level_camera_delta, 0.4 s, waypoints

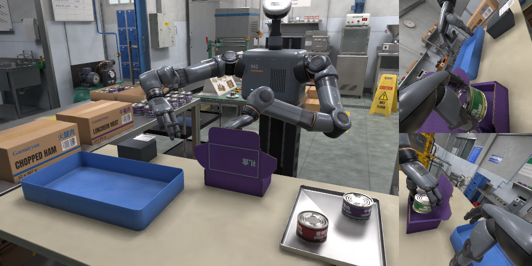R -104 353 1031, 20 97 -16, 27 -21 -94, 90, tips 17 -6 124, 28 100 125, 6 100 125, -13 40 67. L 97 413 988, -5 95 -32, 94 15 30, 69, tips 17 -6 124, 28 -91 125, 6 -91 125, -13 -42 57. Base. Camera 1371, -1 32 95, 100 2 0

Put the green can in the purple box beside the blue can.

R499499501500500500499t500499500i500500500m500500500r500500500 L495545490500500500485t501478499i499509500m500511499r500501501 B500500500
